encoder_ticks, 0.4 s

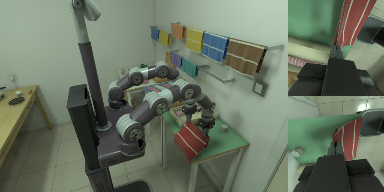R joints -13 60 10 66 -2 43 98, 565 -84 127, 2 -2 -100, -99 -10 -2, 8. L joints -11 56 12 74 3 37 -75, 544 87 123, 1 -4 -100, -99 -11 -1, 3. Torso joints 779. Base. Camera -22 -774 927, 23 83 -50, 95 -30 -6
1906,2728,2166,2801,2020,2535,3167,8,1923,2690,2179,2886,2085,2473,1191,3,779,0,0,2048

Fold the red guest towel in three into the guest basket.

1896,2634,2172,2869,1986,2553,3109,6,1913,2551,2206,3013,2122,2455,1259,3,779,0,0,2048
